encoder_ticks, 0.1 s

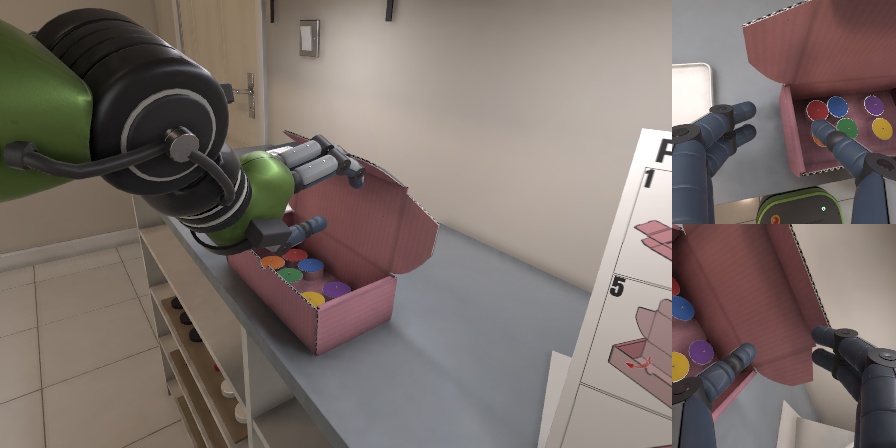R joints -15 -20 108 18 -50 7, 508 -80 163, 94 24 -23, 30 -32 90, 50, tips 0 -34 146, 12 33 146, -12 33 146. L joints 4 -11 100 57 -72 48, 511 131 113, 64 -20 -74, -22 -97 7, 50, tips 0 34 146, 12 -33 147, -12 -33 147. Torso joints 823. Base. Camera 277 -385 313, 56 71 -42, 80 -60 5
1874,1818,3278,2250,1476,2129,50,0,-34,146,12,33,146,-12,33,146,2097,1918,3187,2697,1225,2597,50,0,34,146,12,-33,147,-12,-33,147,823,0,0,2048

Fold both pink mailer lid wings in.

1992,1842,3284,2418,1321,2044,50,0,-34,146,12,33,147,-12,33,146,2152,1954,3149,2743,1136,2502,49,0,35,146,12,-32,146,-12,-33,147,823,0,0,2048
